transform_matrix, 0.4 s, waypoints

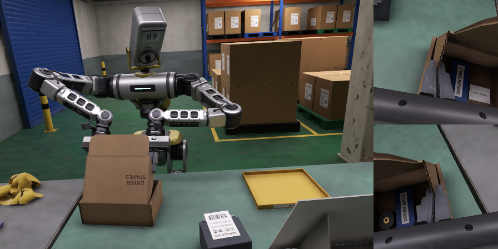R 476 -112 159, 73 -2 -68, -5 -100 -2, 2. L 475 107 157, 73 1 -69, 4 -100 3, 2. Base. Camera 1313 336 587, -95 -11 -30, -10 99 -5
right matrix: 0.681 -0.047 0.731 0.476 -0.049 -0.999 -0.019 -0.112 0.731 -0.023 -0.682 0.159; gripper: 0.002
left matrix: 0.685 0.038 0.728 0.475 0.049 -0.999 0.007 0.107 0.727 0.031 -0.686 0.157; gripper: 0.002
base: 0.000 0.000 0.000

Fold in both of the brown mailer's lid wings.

right matrix: 0.646 -0.045 0.762 0.471 -0.051 -0.999 -0.015 -0.111 0.762 -0.029 -0.647 0.152; gripper: 0.000
left matrix: 0.651 0.037 0.758 0.471 0.045 -0.999 0.010 0.107 0.757 0.028 -0.652 0.152; gripper: 0.000
